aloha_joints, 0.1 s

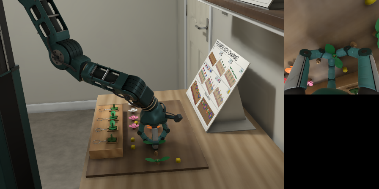R joints 13 19 58 39 -60 106, 509 -41 11, 0 0 -100, -71 -71 0, 8, tips 0 -8 136, 19 11 136, -7 4 137. Torso joints 813. Base. Camera 707 -1031 592, -21 91 -36, 98 21 -5
[0.235, 0.327, 1.013, 0.687, -1.044, 1.852, 0.06, 0.000, -0.008, 0.136, 0.019, 0.011, 0.136, -0.007, 0.004, 0.137, 0.813, 0.000, 0.000, 0.000]

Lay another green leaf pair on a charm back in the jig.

[0.235, 0.329, 1.010, 0.688, -1.043, 1.850, 0.00, 0.000, -0.007, 0.134, 0.015, 0.009, 0.134, -0.001, 0.001, 0.133, 0.813, 0.000, 0.000, 0.000]
